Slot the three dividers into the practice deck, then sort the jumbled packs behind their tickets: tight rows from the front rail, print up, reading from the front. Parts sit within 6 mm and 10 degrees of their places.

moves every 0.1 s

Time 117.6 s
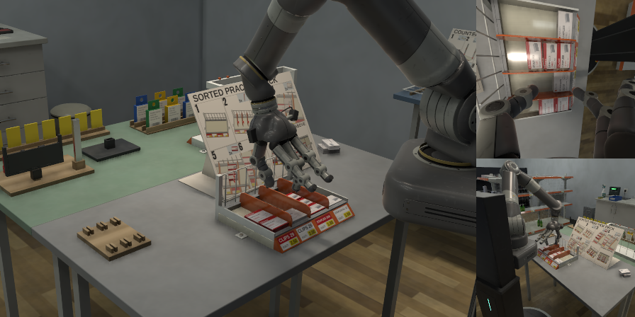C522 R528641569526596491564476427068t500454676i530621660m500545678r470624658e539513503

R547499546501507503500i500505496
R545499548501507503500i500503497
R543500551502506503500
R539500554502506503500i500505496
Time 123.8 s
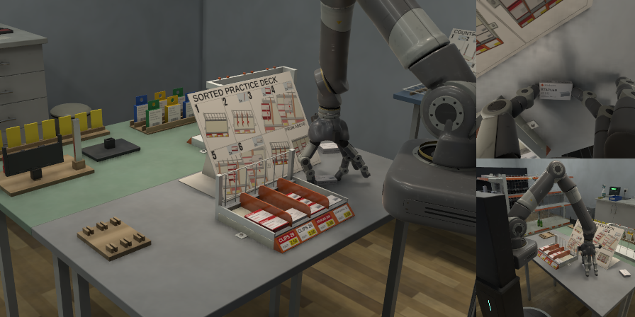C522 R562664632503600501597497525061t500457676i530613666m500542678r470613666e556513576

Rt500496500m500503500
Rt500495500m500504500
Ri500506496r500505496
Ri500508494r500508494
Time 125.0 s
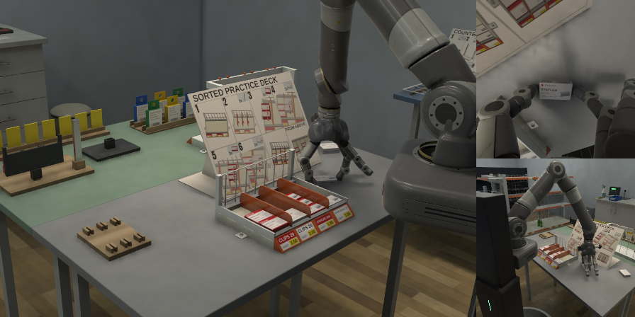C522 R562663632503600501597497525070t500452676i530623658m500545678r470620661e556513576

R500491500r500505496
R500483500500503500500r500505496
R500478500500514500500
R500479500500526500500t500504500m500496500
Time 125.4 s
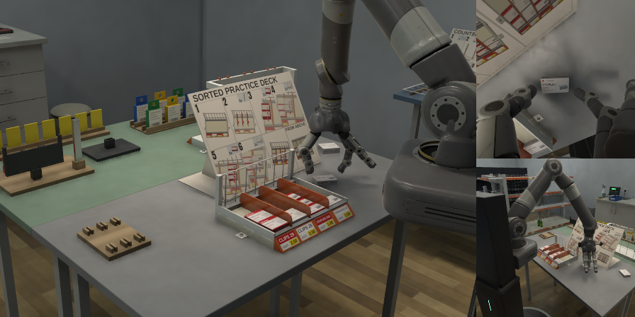C522 R562656632502600501599498510070t500452676i530625657m500545678r470624658e556510571

R499487500500539500500t500512500m500489500
R500496500499548500500t500503499i500498502m500496499r500499500
R500500501499553500500t500502500i500500501m500498500r500501499
R500500501500553499500t500501500m500499500
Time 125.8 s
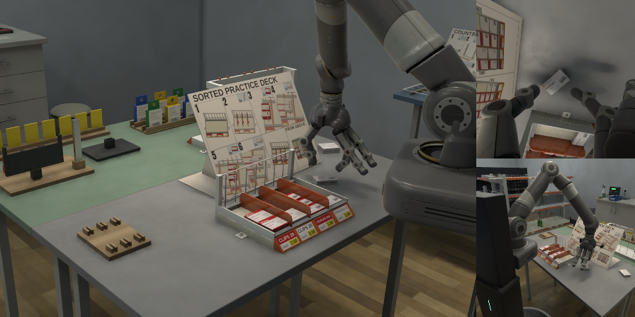C522 R562654633502600498580498439059t500457676i530625657m500540678r470621660e548513566

R500500500500550499500t500504500i500498502m500495500r500502498
R500501500500546500500t500503500i500499500m500497500r500503497
R501501500500534500500t500501500i500501499m500499500
R501500500500521500500t500503499i500500499m500496499r500502498
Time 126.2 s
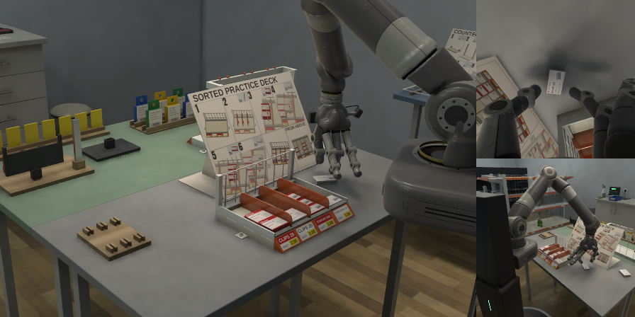C522 R562654633501600497534497406053t500460676i530621660m500536678r470620661e539520563

R500500500500510500500t500504500i500503497m500498500r500504496
Rt500503499i500502498m500496499r500503497
R500500500t500502500i500505495m500500501r500505495
Rt500502500i500504496m500496500r500504496
R500501499t500500501i500505495m500500501r500505495
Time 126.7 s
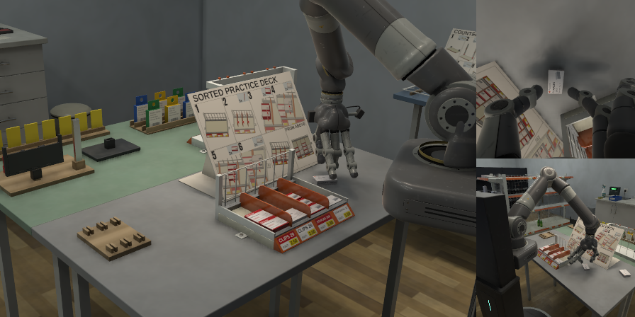C522 R562654633500600497525497403047t500464675i530619662m500533678r470619662e538521562

R501504499i500505496m500501500r500505496e502500503
R501509500m500502500e501502505
R501516500
R500521500t500505500m500495500r500504497
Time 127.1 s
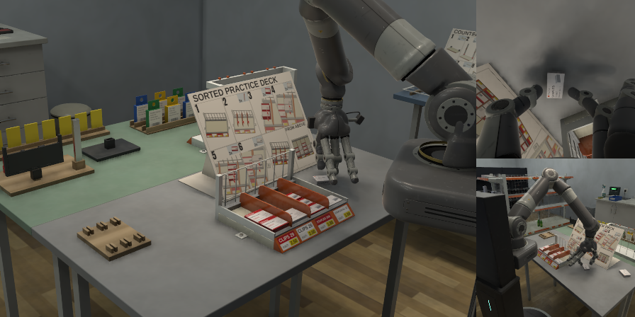C522 R562659632501600497525497403047t500463676i530623659m500534678r470623659e538523565

R500518500t500506500i500502498
R501511500t500506500i500502498m500495500
R500505500t500506500m500495500
Rt500506500m500495500
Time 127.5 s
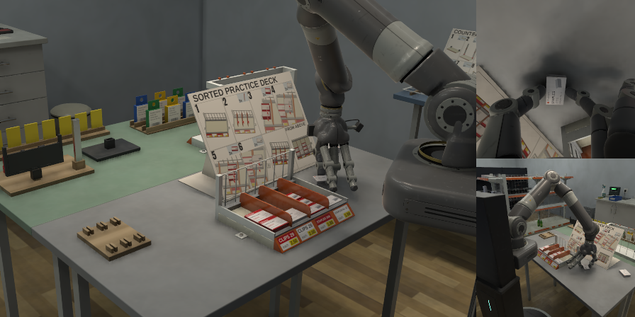C522 R562664632501600497525497403035t500470676i530622659m500528678r470624657e537526567

Rt500506500m500495500
Rt500503499i500501499m500496499r500498502
Ri500499501r500494505
Ri500498502r500493506
R500499500r500494505
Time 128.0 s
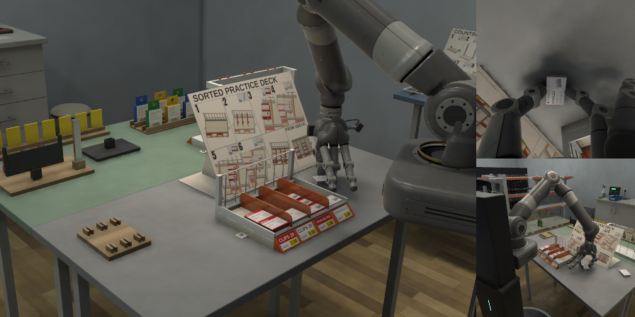C522 R562663632501600497525497403034t500471676i530621661m500528678r470621660e537526567

R500492500i500498501r500494504
R500483498
R498469492499498500500i500499501r500497502
R495461483498494499500i500495504r500499501
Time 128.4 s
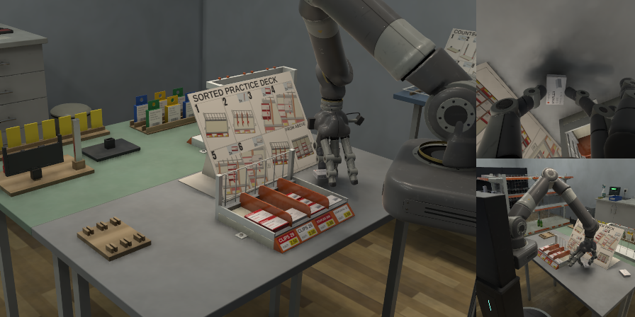C522 R562656631500600497527497404034t500471676i530619662m500528678r470614665e539521563

R490465470496488498500
R486477457494484497500i500499501r500499501
R483489450493481497500t500502499i500500499
R482497447493480496500
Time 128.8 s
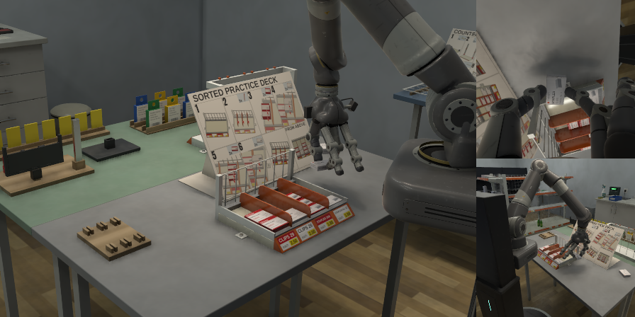C522 R557645614505599491547489413034t500471676i530616665m500528678r470613666e542510547

R483500449493481496500
R485500454494483496500i500499501
R489500467495487497500
R494500480497492498500
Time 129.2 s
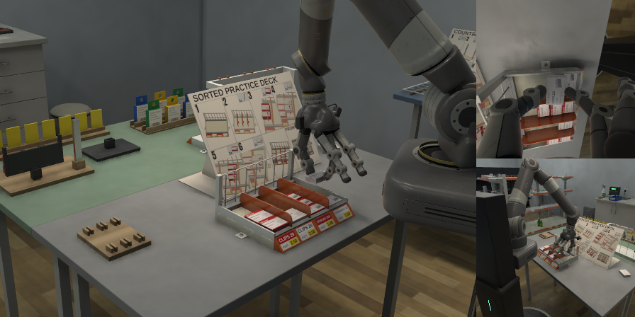C522 R551645594514598486567480428034t500471676i530614665m500528678r470613666e542507535

R497501491e502498498
hold
R500500500499500500500
hold
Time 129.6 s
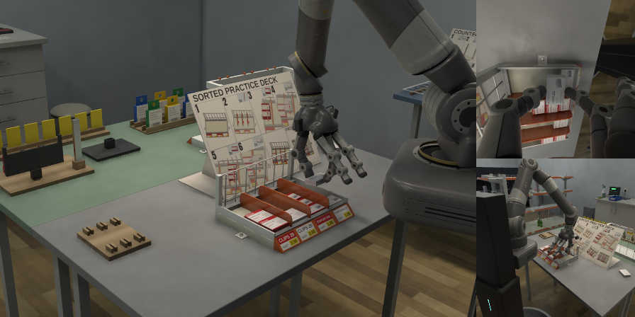C522 R550645592515598485569479430034t500471676i530613666m500528678r470613666e543506534

hold
R500502500
R501506501499500500500
R501512501
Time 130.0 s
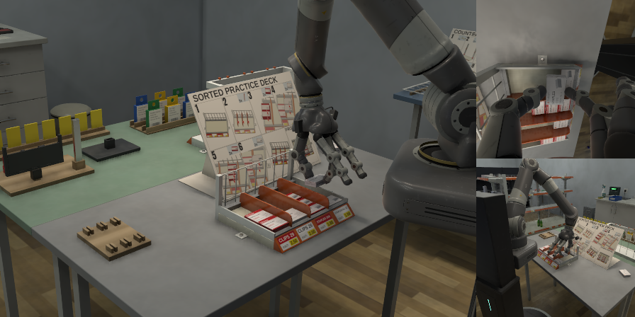C522 R550646592515598484569478431034t500471676i530613666m500528678r470613666e542507535

R500517500
R500518499
R500517500
R500513500
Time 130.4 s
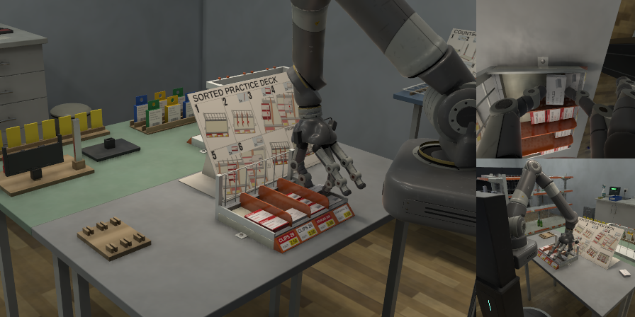C522 R550654592515597483569478431034t500471676i530613666m500528678r470613666e538512538

R500509500t500502500m500497499
Rt500501500m500499500
Rt500499500m500501500
Rt500498500m500502500
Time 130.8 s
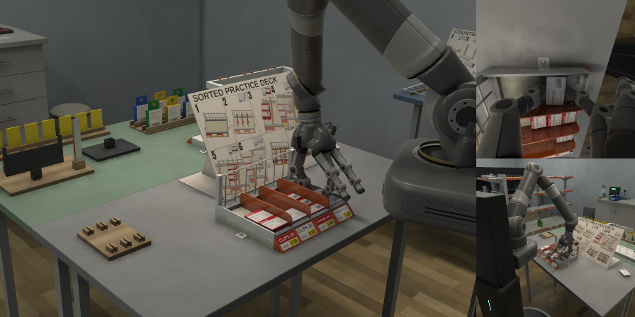C522 R550656592515597484569478431035t500470676i530613666m500528679r470613666e536513539

Rt500497500m500503500
Ri500502499m500503500r500502499
Ri500506495r500507495
Ri500508494r500508493
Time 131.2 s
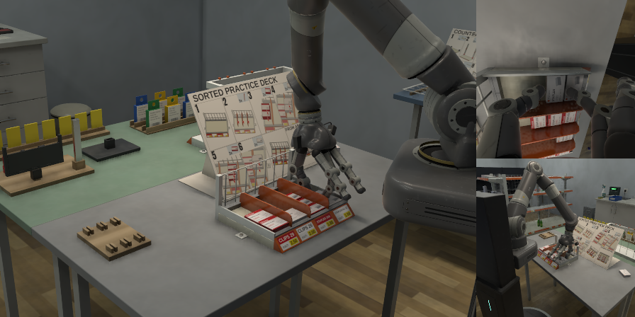C522 R550656592515598484569478431040t500467676i530616665m500531679r470616664e537513539

Ri500507494r500507494
R501500500i500506495r500505495
R502500499r500504497
R503500497i500502498
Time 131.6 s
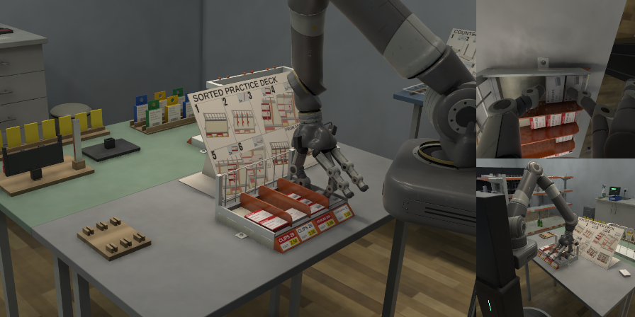C522 R551656592515598484569478431041t500467676i530623659m500532679r470622659e537513539

R503500497r500501499
R502500497i500501499
R502500498
hold
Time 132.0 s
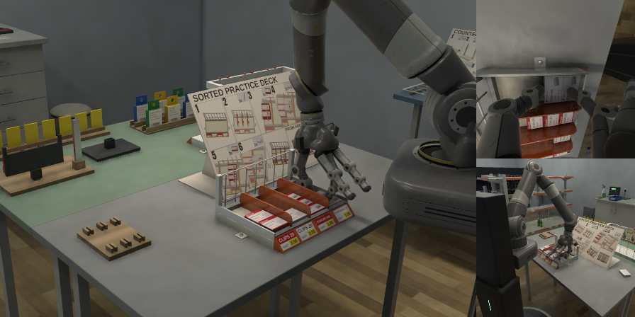C522 R552656590515598484569478431041t500467676i530624657m500532679r470621660e537512539

Rr500503497
Rr500503497
Rm500499499r500503497
R500500500r500503497
R499499501r500503497
R498497503t500500499r500503497
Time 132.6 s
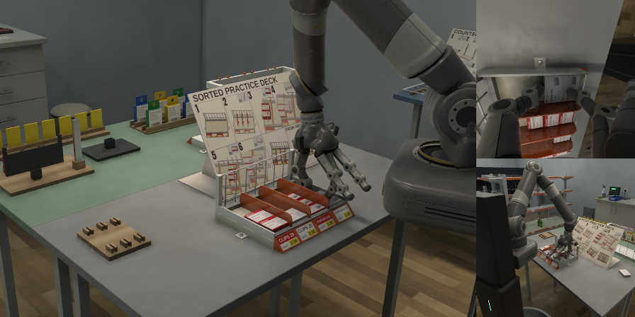C522 R552656590515598484569478431041t500467676i530625657m500530678r470617663e537512539

R499492503r500503497
R502487504501498500500r500504496
R511484510501491500500
R520484519502482500500t500495500m500505500r500506495
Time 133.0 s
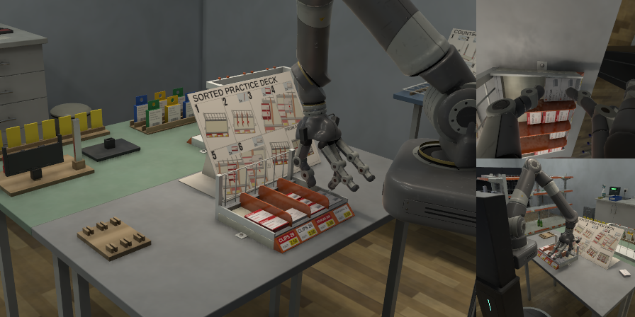C522 R555650594516598487575479438041t500467675i530625657m500531678r470615665e540509538

R528491533503471500500t500492500m500509500
R531497544503462501500
R527500551504459502500r500505496
R521500554504459502500r500505496
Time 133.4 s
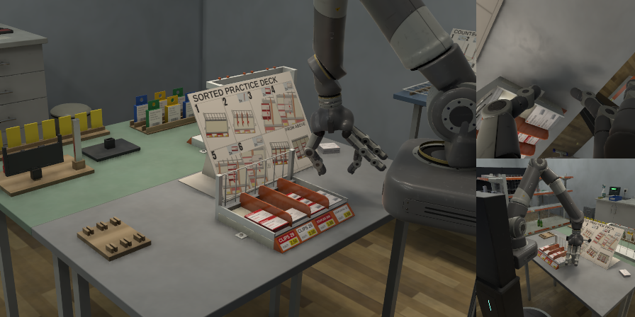C522 R567649615517598501598483488056t500460675i530625657m500539678r470619662e548505549

R515499551504462502500r500505496
R510500547503466503500r500505496
R508500545502468503500
R506499544502469504500
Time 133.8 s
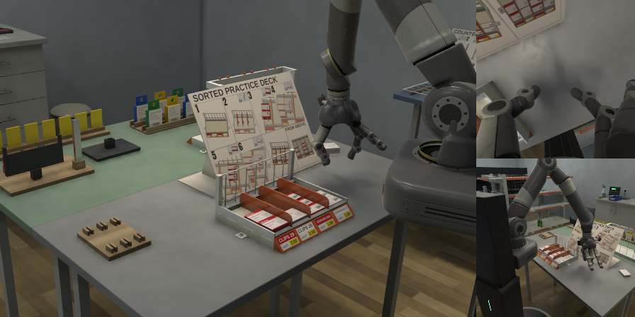C522 R571649636510599511591486539057t500459675i530625657m500539678r470623658e559504564

R504499543502470504500r500502498
R504499543501470504500
R504500544500469504500
R504500545500469504500
